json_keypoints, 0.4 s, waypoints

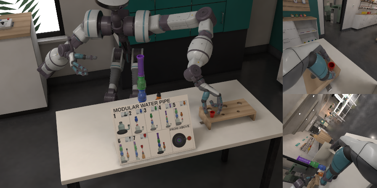R 674 -65 1069, 14 98 -11, 98 -16 -14, 119, tips 21 -14 152, 30 130 154, 6 130 155. L 806 679 861, 53 3 -85, 5 -100 0, 29, tips 22 -25 154, 22 -93 155, 8 -55 93. Base. Camera 2367 525 1979, -83 -14 -54, -14 99 -4
{"right": {"points": [656.8, -183.1, 1082.6, 606.0, -54.1, 1078.9, 742.0, -76.0, 1060.1], "thumb": [21.4, -13.6, 151.9], "index": [29.9, 129.6, 153.6], "middle": [5.8, 130.3, 154.5]}, "left": {"points": [742.1, 675.8, 962.4, 807.4, 655.0, 860.9, 804.8, 703.7, 861.0], "thumb": [21.6, -24.6, 153.5], "index": [21.9, -93.0, 154.8], "middle": [8.2, -54.6, 92.7]}, "base": [0.0, 0.0, 0.000]}

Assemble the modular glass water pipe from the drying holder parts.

{"right": {"points": [656.6, -183.2, 1082.2, 605.7, -54.2, 1078.8, 741.7, -76.0, 1059.8], "thumb": [21.2, -13.5, 151.9], "index": [30.0, 129.5, 153.6], "middle": [5.7, 130.2, 154.5]}, "left": {"points": [743.9, 676.1, 959.6, 809.5, 656.4, 858.3, 807.1, 702.6, 858.4], "thumb": [21.9, -26.6, 153.4], "index": [22.0, -90.1, 154.8], "middle": [8.1, -54.1, 92.8]}, "base": [0.0, 0.1, 0.000]}
